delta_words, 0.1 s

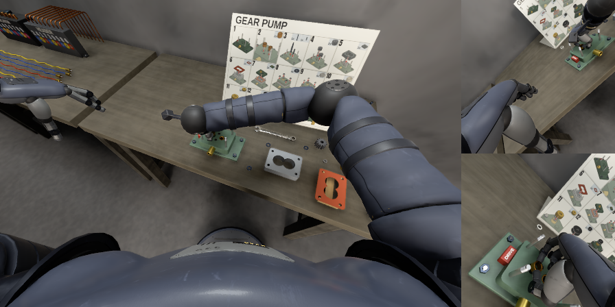R -64 492 392, 4 100 2, 28 -3 96, 6, tips 18 32 106, 19 61 108, 7 45 62, -10 42 56, -22 42 51. L -391 312 291, 0 100 0, -52 0 -86, 96, tips 15 12 123, 21 -106 124, 4 -106 125, -13 -107 122, -28 -104 102. Base. Head 1 58. Camera 1405, 0 85 52, 100 0 0

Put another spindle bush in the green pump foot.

R down 2 tipaway 0 close 6t501510495i501490495m500500500r500500500l501499501 L right 0 B500500500
